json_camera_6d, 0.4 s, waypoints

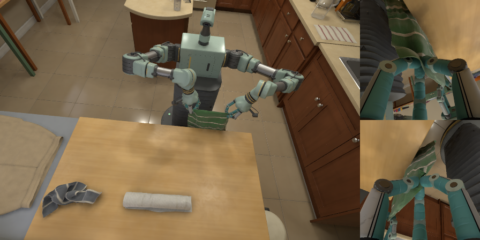R 69 -53 1088, 17 62 76, 8 -78 62, 2, tips 0 -9 143, 8 3 142, -9 4 143. L 274 -30 1092, -53 50 68, -5 79 -61, 0, tips 0 10 144, 4 -3 142, -6 -4 143. Base. Camera 1848, 7 -57 -82
{"right": {"position": [0.069, -0.053, 1.088], "rotation": [-0.982, 0.040, 0.184, 0.084, -0.781, 0.619], "gripper": 0.002, "thumb": [0.000, -0.009, 0.143], "index": [0.008, 0.003, 0.142], "middle": [-0.009, 0.004, 0.143]}, "left": {"position": [0.274, -0.030, 1.092], "rotation": [0.845, 0.360, 0.395, -0.047, 0.787, -0.615], "gripper": 0.000, "thumb": [0.000, 0.010, 0.144], "index": [0.004, -0.003, 0.142], "middle": [-0.006, -0.004, 0.143]}, "base": [0.000, 0.000, 0.000]}

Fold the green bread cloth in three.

{"right": {"position": [0.068, -0.053, 1.088], "rotation": [-0.982, 0.040, 0.185, 0.085, -0.780, 0.620], "gripper": 0.011, "thumb": [0.000, 0.009, 0.132], "index": [-0.014, -0.008, 0.126], "middle": [0.015, -0.009, 0.125]}, "left": {"position": [0.274, -0.030, 1.092], "rotation": [0.843, 0.363, 0.397, -0.045, 0.784, -0.620], "gripper": 0.016, "thumb": [0.000, -0.008, 0.133], "index": [-0.017, 0.010, 0.125], "middle": [0.017, 0.010, 0.124]}, "base": [0.000, 0.000, 0.000]}
